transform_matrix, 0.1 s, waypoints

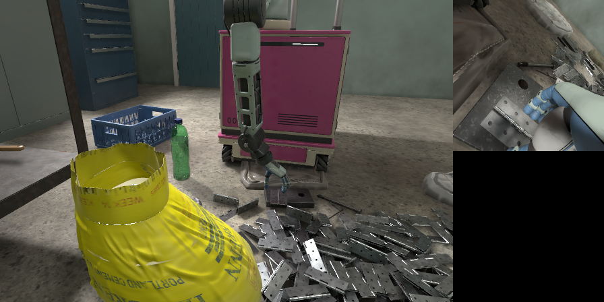R 637 45 67, 1 -5 -100, -11 99 -5, 47, tips 13 9 105, 18 69 105, 4 69 105, -10 70 102, -23 72 92. Camera 1603 121 599, -89 -25 -38, -27 96 0
matrix: -0.994 -0.109 0.006 0.637 -0.109 0.993 -0.053 0.045 0.000 -0.053 -0.999 0.067; gripper: 0.047; thumb: 0.013 0.009 0.105; index: 0.018 0.069 0.105; middle: 0.004 0.069 0.105; ring: -0.010 0.070 0.102; little: -0.023 0.072 0.092

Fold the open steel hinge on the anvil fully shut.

matrix: -0.993 -0.117 0.012 0.638 -0.117 0.991 -0.062 0.044 -0.004 -0.063 -0.998 0.041; gripper: 0.048; thumb: 0.013 0.008 0.105; index: 0.018 0.069 0.106
